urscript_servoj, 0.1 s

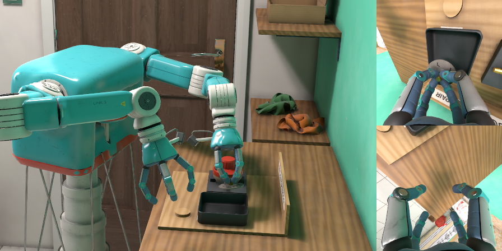R joints 73 92 -59 122 82 -79 111, 459 -396 977, 39 -10 -91, 43 -86 28, 69, tips 0 -41 123, 41 0 123, 0 41 123, -41 0 123. L joints 93 2 -60 55 -108 71 -137, 533 -173 938, 26 -39 -88, -83 37 -41, 8, tips 0 10 123, 10 0 123, 0 -11 123, -11 0 123. Torso joints 374. Base. Camera 917 -1577 1560, -32 89 -32, 94 34 2
servoj([1.2667, 1.6135, -1.0337, 2.1238, 1.4266, -1.3724, 1.9288]) # right
rq_move(115) # right
set_thumb([0.000, -0.041, 0.123]) # right
set_index([0.041, 0.000, 0.123]) # right
set_middle([0.000, 0.041, 0.123]) # right
set_ring([-0.041, 0.000, 0.123]) # right
servoj([1.6223, 0.0399, -1.0494, 0.9607, -1.8822, 1.2323, -2.3978]) # left
rq_move(239) # left
set_thumb([0.000, 0.010, 0.123]) # left
set_index([0.010, 0.000, 0.123]) # left
set_middle([0.000, -0.011, 0.123]) # left
set_ring([-0.011, 0.000, 0.123]) # left
set_torso([0.374])
set_base([0.000, 0.000, 0.0000])

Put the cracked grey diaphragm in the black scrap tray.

rq_move(114) # right
set_index([0.042, 0.000, 0.123]) # right
set_middle([0.000, 0.042, 0.123]) # right
servoj([1.6158, 0.0248, -1.0594, 0.9524, -1.8901, 1.2194, -2.3914]) # left
rq_move(255) # left
set_thumb([0.000, 0.004, 0.120]) # left
set_index([0.000, 0.000, 0.118]) # left
set_middle([0.002, -0.001, 0.118]) # left
set_ring([0.000, 0.000, 0.118]) # left
set_base([0.000, 0.000, -0.0006])
